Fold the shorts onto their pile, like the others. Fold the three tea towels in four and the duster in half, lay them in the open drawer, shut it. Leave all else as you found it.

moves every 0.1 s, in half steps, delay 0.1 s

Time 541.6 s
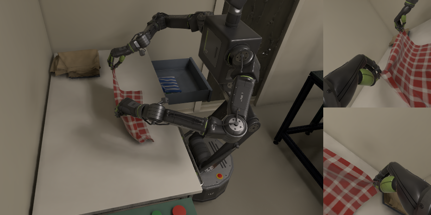C541 R443691549464593490411463474000t514543624i519554626m504551625r487547622l472549609e508655633 L469692458462588528571548448000t515452621i523443625m504449623r487449622l472447609e577664415

R467538491 L465538491501492504500e475524521
R465538489 L465540489500492502500
R465540491499500504500 L467540489500492502500
R465540491e492516473 L467538491501492504500
R467540491 L467540491501492504500
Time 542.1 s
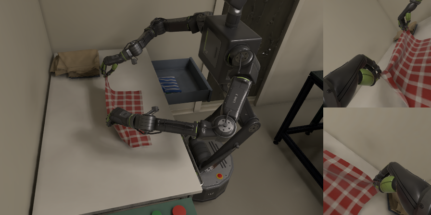C541 R432702546462592489412460474000t514543624i519554626m504551625r487547622l472549609e506661627 L458703455458587527573550454000t515452621i523443625m504449623r487449622l472447609e570670421

R465536491499502504500 L467540491500492502500
R467540489 L467538491500492502500
R467540489497500504500 L465538491500490502500
R465538491 L465540491500490502500
R465540493499500504500 L467540491500490502500
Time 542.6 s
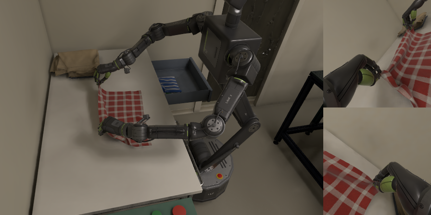C541 R422714543460591488413458475000t514543624i519554626m504551625r487547622l472549609e504667618 L448715452454585524576552460000t515452621i523443625m504449623r487449622l472447609e562677430

R467540491499500504500 L467540491500490502500
R467538489 L467538491500490502500
R467536491 L467536493500488500500
R473530494 L475530494500488500500
R482520495e495504465 L482520497500492500500
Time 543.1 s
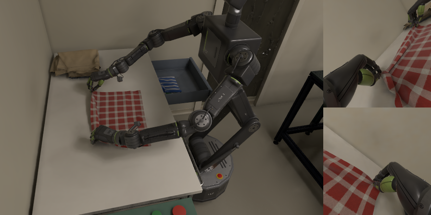C541 R412726540459590488413457475000t514543624i519554626m504551625r487547622l472549609e503672607 L438727449451585520578553468000t515452621i523443625m504449623r487449622l472447609e551680442

R492508497e497500479 L492508499
Re498500490
hold
hold
hold
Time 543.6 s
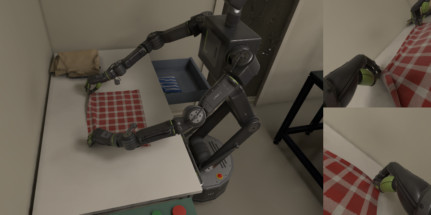C541 R409729539458590488413457475000t514543624i519554626m504551625r487547622l472549609e503672603 L435730448450585519580553471000t515452621i523443625m504449623r487449622l472447609e547679447

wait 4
Rt503519491i501486494m501495497r500501500l500501500 Lt502489495i498511496m500501500
R502496502t502508496i501493497m500499499r500505500l500505500 L504494501t501500499i498505498m500496501r500496500l500496500
R502494502500500502500t500494500i501504500m500507500r500510500l500511500 L506492499t500511503i498499500m500492502r500492500l500493500
R500492502t499493500i499503499m500505500r500510500l500509500 L506492499500498500500t500515503i499497500m500491502r500491500
R500492502t500485501i500511499m500513501r500514500l500510500 L506492499t501519503i499493500m500489502r500490500l500491500
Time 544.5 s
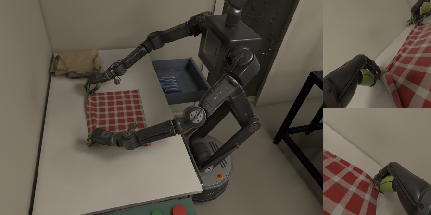C541 R409728539458590488414456475000t515541624i521555626m504554625r487553622l472556609e503673603 L435729448450585518580553471000t514457623i521442625m504445624r487444621l472442609e548680446

R500492502t500491500i500506499m500506500r500506500 L506490499i500494500r500494500
R502494502t500489500i500510500m500510500r500510500l500510500 L506492499t500509500i500493500m500493500r500493500l500492500
R502494500t500496500i500504500m500504500r500505500 L504492501t500503500l500494500
R500494500t500494500i500506500m500506500r500507500l501508500 L504492501t500503500i500495500m500495500r500494500l500494500
R500494500 L504492499i500497500m500497500l500496500
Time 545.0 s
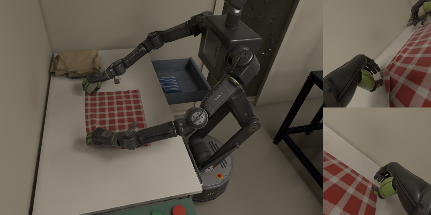C541 R409727540457590488414456475023t515528624i521566625m504566625r487566622l472567609e503672603 L436728448450585518580553471025t515474624i521434625m504434625r487434622l472432609e549680445

hold
Rl500501500
hold
hold
R504480503t500498500i500502500m500502500r500502500l500502500 L507476497498498498500t500502500i500498500m500498500r500498500l500498500
R506460503500500498500t500494500i500506500m500506500r500506500l500506500 L511456494497496495500t500505500i500495500m500495500r500495500l500495500
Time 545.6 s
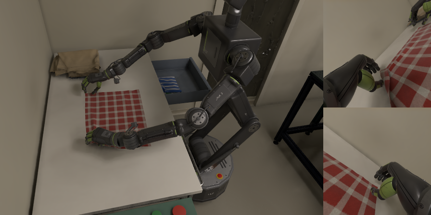C541 R408727540458590488414456475030t515524624i521569625m504569625r487570622l473572609e502672603 L436728447450585518580553471030t515475625i521431625m504431625r487430622l472428609e549680444

R512442504501500494500m500506500 L517438492495496493500t500506500i500494500m500494500r500495500l500494500e523462441
R518434505501500492500t500495500i500506500m500505500r500505500l500505500 L523430497496496489500r500496500e522440432
R521436505504500488500t500497500i500503500 L528432502496492485500t500504500i500497500m500497500r500497500l500497500e516428436
R530442502504500484500t500497500i500503500m500503500r500503500l500503500 L531438511497490481500t500503500i500497500m500497500r500497500l500497500
R538446500505500482500m500502500l500502500 L534444515497490479500i500498500
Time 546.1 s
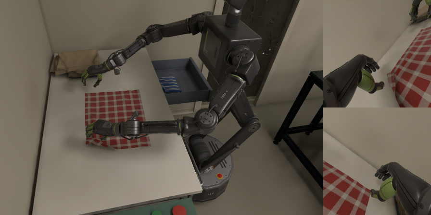C541 R412713540463592489411461475043t515518624i521576625m504576625r487576622l473578609e500663610 L441713446457590512585544473042t515481625i521424625m504424626r487424622l472422609e556668428

R547448499507500483500t500498500i500502500m500502500r500502500l500502500e492460515 L540446518497490479500t500503500i500498500m500498500r500498500l500497500
R557452496507500483500e494460515 L543448521497490481500
R566454494505500482500t500498500i500502500m500502500r500502500l500502500 L547452523497488481500t500503500i500498500m500498500r500498500l500498500
R576458491505500482500 L552458528495488481500
R582462490505500482500t501497500i500502500m500502500r500502500l500502500 L554460530495490481500t500502500i500498500m500498500r500497500l500498500
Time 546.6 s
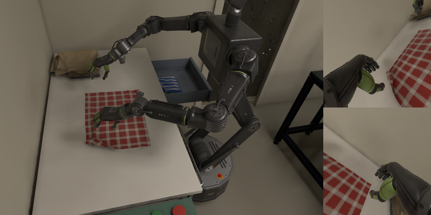C541 R428699539480598494406479474049t514515624i521579625m504579625r487579622l472581609e498651617 L454699451475597504595525481049t515486625i521421625m504421626r487421622l472418609e561653418

R591470487505500482500 L557466537495490479500
R595474488504500484500i500502500m500502500r500502500l500502500e497482504 L559474541495490479500i500498500m500498500
R582482490504500486500t500499500 L551484538496492483500
R562490493503500490500 L538488528498496490500
R533494495501500494500 L522494515499498494500
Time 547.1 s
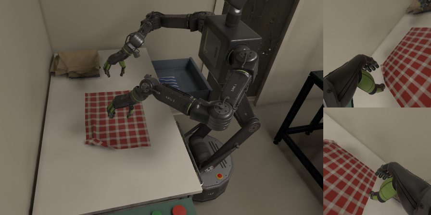C541 R450692536492600498404492473053t515513624i521581625m504581625r487582622l472584609e498648619 L468692459490599498599510489053t514487625i521419625m504419626r487418622l472416609e562649417

hold
R502498498
hold
hold
hold
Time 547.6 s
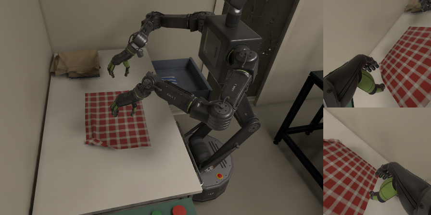C541 R454692535495600498404494473054t515513624i521581625m504581625r487582622l472584609e498648618 L470692461493600497599507489053t514487625i521419625m504418626r487418622l472416609e562648417

R516500490500504500500 L505500495500504500500
R532504476500510500500 L508504485502506500500
R551508459502514502500 L510506471502510500500
R562508449502518502500 L513508464500514498500
R567508443500520502500e486514429 L514510460500514498500
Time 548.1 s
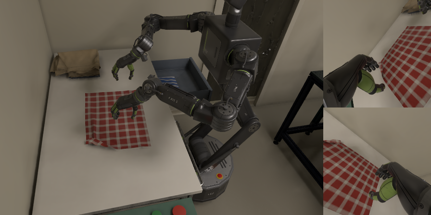C541 R462693529494600499402494481054t515513624i521581625m504581625r487582622l472584609e497650613 L472693456493600498598507483053t514487625i521419625m504418626r487418622l472416609e565648415

R567510445500520502500e489514424 L514510462502514500500
R568510447500520502500e494518416 L513508464502514500500
R568510447502520500500e499520411 L515510464500514500500
R567508445502520502500e504514408 L515508464500514500500
R567510445500518502500e506496408 L513508464502512500500
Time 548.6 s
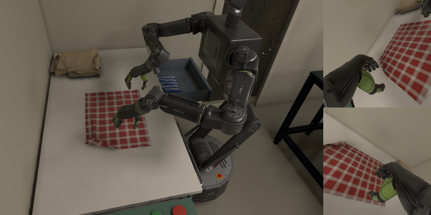C541 R480696513492600501400492501054t515513624i521581625m504581625r487582622l472584609e495654591 L475697445493600500595506470053t514487625i521419625m504418626r487418622l472416609e572648412

R566510447500518500500e506470408 L513508466502514500500
R566508449500520500500e510458404 L513510464500514500500
R566508449500520502500e521464400 L513510464500514500500
R564510447500520502500e530484407 L513508464500514498500
R566510447500520502500e540494407 L513508464500514498500
